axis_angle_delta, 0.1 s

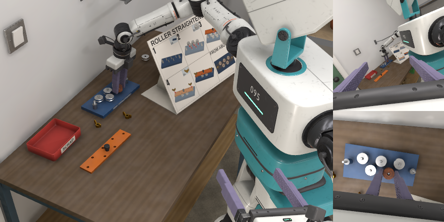R 358 -645 47, 9 -12 -99, -79 -61 0, 33. L 288 242 405, -8 -99 -7, -97 9 -23, 128. Base. Camera 701 837 1157, -27 -73 -63, -94 34 0

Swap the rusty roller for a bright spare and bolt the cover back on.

right position: 2.0 1.4 2.8; rotation: 0.05 -0.08 1.00 2.2; gripper: 2.3
left position: 0.0 0.1 0.0; rotation: -0.05 -0.10 -0.99 0.1
base: 0.0 0.0 0.0
